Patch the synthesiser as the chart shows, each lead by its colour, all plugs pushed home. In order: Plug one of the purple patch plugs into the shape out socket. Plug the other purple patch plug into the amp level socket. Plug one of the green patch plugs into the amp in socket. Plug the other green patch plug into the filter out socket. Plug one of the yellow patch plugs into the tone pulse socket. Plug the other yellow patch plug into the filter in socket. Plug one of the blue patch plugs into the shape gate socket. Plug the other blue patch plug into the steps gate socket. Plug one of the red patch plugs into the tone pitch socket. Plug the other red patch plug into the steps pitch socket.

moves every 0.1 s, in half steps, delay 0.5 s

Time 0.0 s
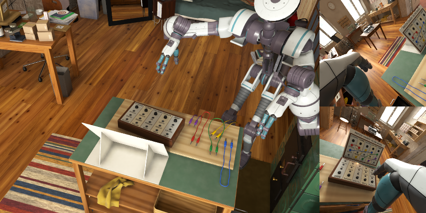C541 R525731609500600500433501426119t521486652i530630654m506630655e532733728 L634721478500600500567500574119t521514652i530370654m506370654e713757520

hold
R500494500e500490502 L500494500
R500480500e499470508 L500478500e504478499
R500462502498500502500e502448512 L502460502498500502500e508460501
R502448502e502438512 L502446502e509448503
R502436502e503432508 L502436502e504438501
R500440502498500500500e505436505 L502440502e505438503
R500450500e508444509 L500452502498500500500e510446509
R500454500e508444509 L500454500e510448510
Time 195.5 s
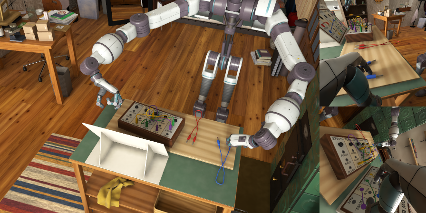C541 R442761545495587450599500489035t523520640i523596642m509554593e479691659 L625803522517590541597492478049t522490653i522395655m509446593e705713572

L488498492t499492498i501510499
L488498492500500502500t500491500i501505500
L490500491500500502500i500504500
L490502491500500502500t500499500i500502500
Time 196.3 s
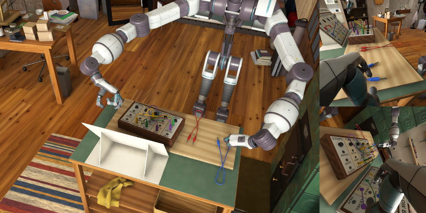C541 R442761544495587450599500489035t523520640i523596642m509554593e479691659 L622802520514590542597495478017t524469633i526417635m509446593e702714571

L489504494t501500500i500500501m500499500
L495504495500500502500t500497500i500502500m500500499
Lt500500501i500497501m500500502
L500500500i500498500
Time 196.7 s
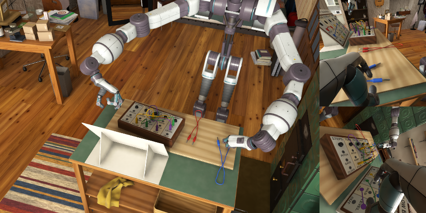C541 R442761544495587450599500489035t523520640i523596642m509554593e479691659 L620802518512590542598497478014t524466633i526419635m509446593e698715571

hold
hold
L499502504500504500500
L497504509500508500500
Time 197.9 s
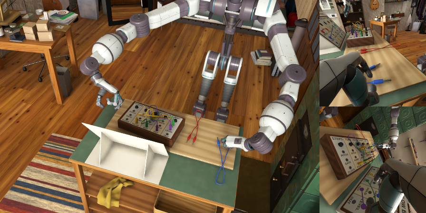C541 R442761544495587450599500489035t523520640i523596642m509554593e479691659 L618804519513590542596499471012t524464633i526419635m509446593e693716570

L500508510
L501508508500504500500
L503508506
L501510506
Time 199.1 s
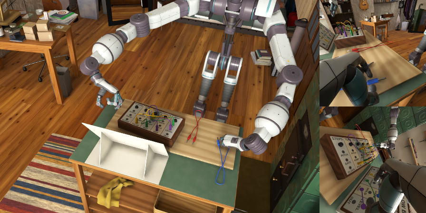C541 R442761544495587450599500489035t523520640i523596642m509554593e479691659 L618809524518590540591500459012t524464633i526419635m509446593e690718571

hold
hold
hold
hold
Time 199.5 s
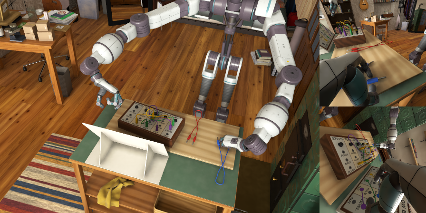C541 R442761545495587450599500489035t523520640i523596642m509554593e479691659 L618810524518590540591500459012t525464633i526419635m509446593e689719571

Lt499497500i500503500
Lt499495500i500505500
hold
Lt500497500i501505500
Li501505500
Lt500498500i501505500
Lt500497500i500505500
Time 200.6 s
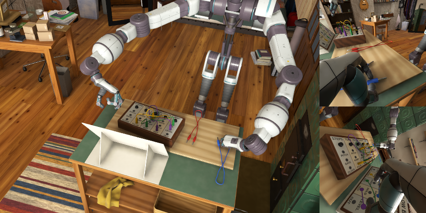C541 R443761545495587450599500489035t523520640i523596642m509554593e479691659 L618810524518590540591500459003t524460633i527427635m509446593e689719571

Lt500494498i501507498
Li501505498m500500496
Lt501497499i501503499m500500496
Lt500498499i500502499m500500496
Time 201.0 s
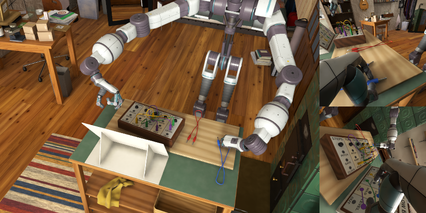C541 R443761545495587450599500489035t523520640i523596642m509554593e479691659 L618810524518590540591500459001t524458633i527428635m509446593e689719571

Lm500500496
Lt501498499m500500496
L500492500t501495498i501505498m500499497
L500478500t501491497i501508496m500499498
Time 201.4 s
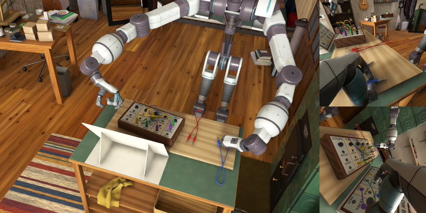C541 R442761544495587450599500489035t523520640i523596642m509554593e479691659 L618810524518590540591500459000t524458633i528430635m509446588e689719571

L492456501m500499498
L483438505t501491497i501508496m500499497
L464424512494494503500i502509496
L443414520483486507500e568458497
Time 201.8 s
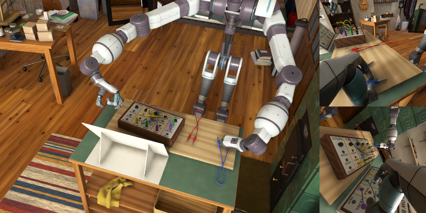C541 R442761544495587450599500489035t523520640i523596642m509554593e479691659 L618810524518590540591500459000t524458633i527430635m509446583e689719571

L423412527473480511500t502489495i502511494e577454499
L410420533466476512500t502487494i502512493e572458504
L401438537460472513500t502485493i502514492e558464504
L393446538453470512500t502483491i503516490
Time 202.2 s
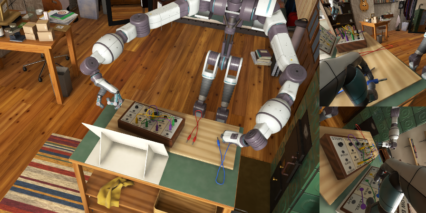C541 R442761544495587450599500489035t523520640i523596642m509554593e479691659 L615799525518590539591500460000t524457633i527430635m509445580e693715570

L397454536455470510500t503481490i504518489
L408466534461474509500t503480489i504519488e493452485
L418476530463476506500t503480490e477456482
L420478528464478504500e461476484
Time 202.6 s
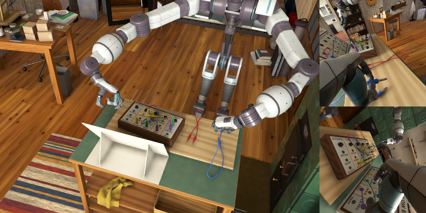C541 R443761545495587450599500489035t523520640i523596642m509554593e480691659 L598783530508598520597498474000t524457633i527431635m509445579e707706570

L420482530464478502500
L420486530461478498500
L410490531457474495500
L396490532452470492500e369542494
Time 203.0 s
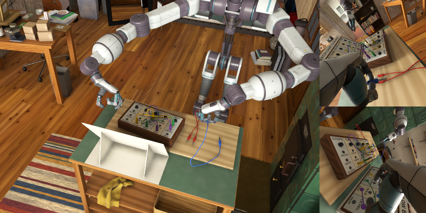C541 R443762545495587450599500489035t523520640i523596642m509554593e479691659 L578774536501600491600498495000t524457633i528431635m509445579e710697568

L388490533449468488500e338536499
L388496533449468486500e319532510
L392504532451468484500e310534528
L397506529452470482500e316558551
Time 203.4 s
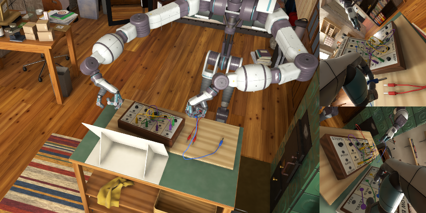C541 R443761545495587450599500489035t523520640i523596642m509554593e480691659 L562770541505594466599499512000t525457633i528431636m509445579e699696565

L413512523458474481500e340566563
L432524520467478483500e368550561
L457524507478486488500
L476522500487494494500
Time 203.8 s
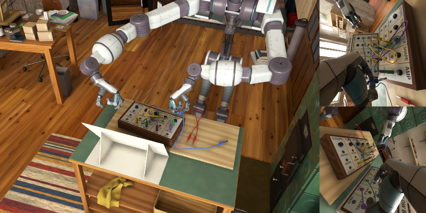C541 R442762545495587451599500489035t523520640i523596642m509554593e479691659 L540768547523577440594499534000t525457633i528431636m509445579e669703565

L493518497493498497500
hold
L500500498t502484492i503516490m500499499
Lt501488494i502512492m500499498
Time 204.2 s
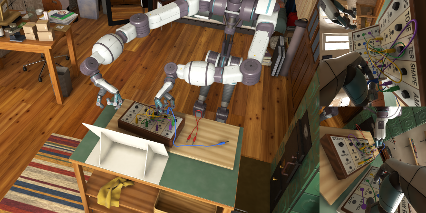C541 R442762545495587450599500489035t523520640i523596642m509554593e479691659 L524771551543556429586500551000t525457633i528431636m509445579e636714577

Lt501492496i502509494
Li502509495
hold
hold
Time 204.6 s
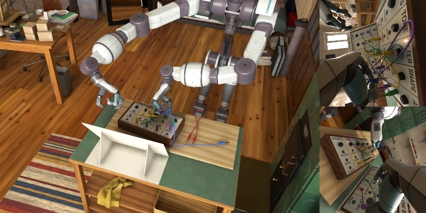C541 R443761544495587450599500489035t523520640i523596642m509554593e479691659 L523773550545552427585500553000t525457633i528431636m509444579e630716581

L493514507497500505500
L486530513493498509500m500501501
L488536512493500507500t501490496i502510495
L495526505
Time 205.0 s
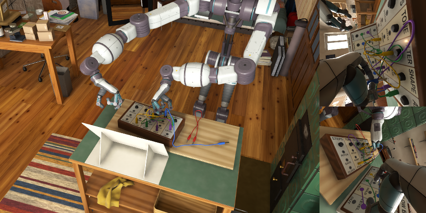C541 R442761545495587450599500489035t523520640i523596642m509554593e479691659 L522773550545552427585500552000t524457633i528430635m509444577e630716581

L498514500498500502500t501489495
hold
Lt501488495i501512494
Lt502486493i502514492
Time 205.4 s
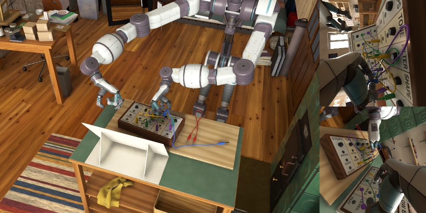C541 R443762544495587451599500489035t523520640i523596642m509554593e479691659 L521777552543552426585505553000t524457633i528431635m509444578e629719582

Lt501490495i501510494m500499500
Li500510494
Lt501487494i498512493
Lt501490496i501510495
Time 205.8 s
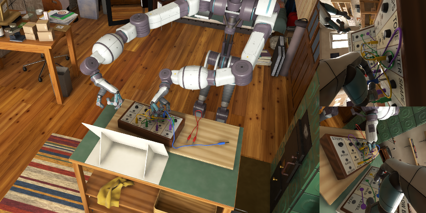C541 R443761544495587450599500489035t523520640i523596642m509554593e479691659 L520780552543551426585507553000t524457633i528431636m509445578e628721584

hold
hold
L500500500495500507500
L500500500492500513500
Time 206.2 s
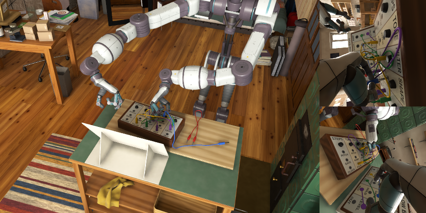C541 R442761545495587450599500489035t523520640i523596642m509554593e479691659 L520780552542551425585506553000t524457633i528431636m509444578e628721584

L502500502494498511500t502488495i502511494
Lt502489495
L498502500
L498506500i500511494
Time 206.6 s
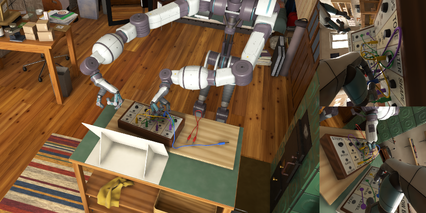C541 R442761544495587450599500489035t523520640i523596642m509554593e479691659 L520780552542551425585507553000t524457634i528431636m509444578e628721584

L500506500
L500506500
L500508500e498496500
L500510500
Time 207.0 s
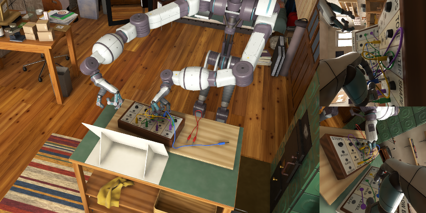C541 R443761544495587450599500489035t523520640i523596642m509554593e479691659 L520780552540551424584514553000t524457634i529431636m509444578e629722584

L500498500t502488494i503513493
L500498500
hold
hold
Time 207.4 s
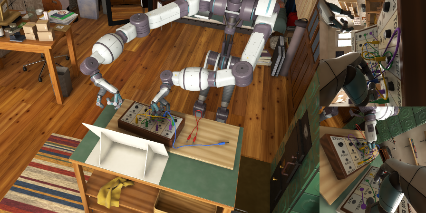C541 R442761544495587450599500489035t523520640i523596642m509554593e479691659 L520781552540551424584514553000t524457633i527431636m509444578e629723584

hold
hold
Lt502484492i501515491
L500498500t502482491i501517489
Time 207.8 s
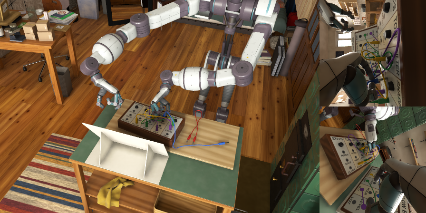C541 R443762545495587450599500489035t523520640i523596642m509554593e480691659 L520781552540551424584514553000t524457633i529431636m509444578e629722584

L502496498t503483491i503517490
L503496493502502498500t502485492i503515491
L505500491501502496500t502489495i502511494m500500499
L503502495502500498500
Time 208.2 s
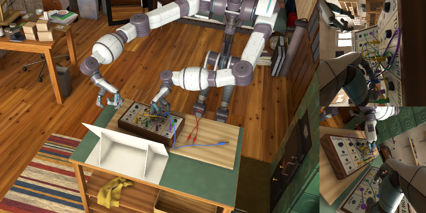C541 R443761545495587450599500489035t523520640i523596642m509554593e479691659 L520781552540551424584514553000t524457633i529431636m509444578e629722584

L502506500m500501500
L500506500
hold
L500500500t502487494i503513493m500500501
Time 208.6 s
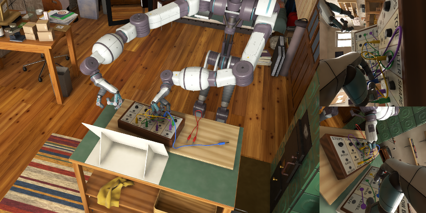C541 R442761544495587450599500489035t523520640i523596642m509554593e479691659 L520780551540551424584513552000t524457634i529431637m509444578e629722584

Lt502486493i503514492
hold
hold
hold
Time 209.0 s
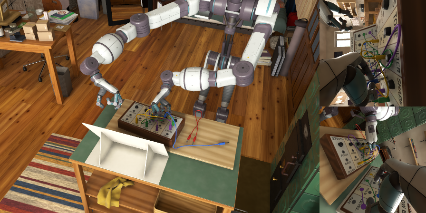C541 R442761544495587450599500489035t523520640i523596642m509554593e479691659 L521781551540551424584512553000t524457634i527431636m509444578e630722584

hold
Lt501488494i500512493m500500499
L498498500t501489495i500511494
L498496500
